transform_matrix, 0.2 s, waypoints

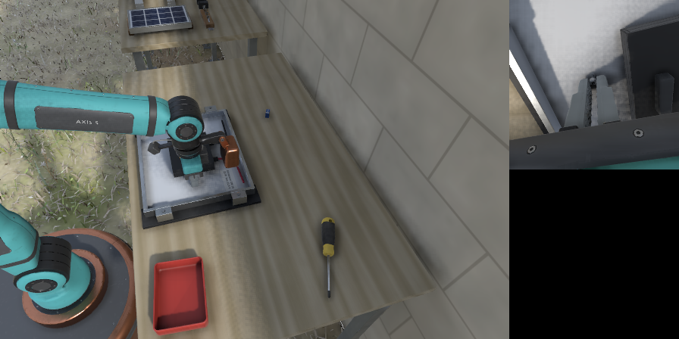R 519 -163 17, 0 1 -100, 34 94 1, 8. Camera 293 -721 734, 41 52 -75, 80 -60 3
matrix: -0.940 0.342 -0.001 0.519 0.342 0.940 0.006 -0.163 0.003 0.005 -1.000 0.017; gripper: 0.008

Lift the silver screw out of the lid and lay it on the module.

matrix: -0.940 0.341 -0.002 0.523 0.341 0.940 0.005 -0.165 0.003 0.004 -1.000 0.011; gripper: 0.006
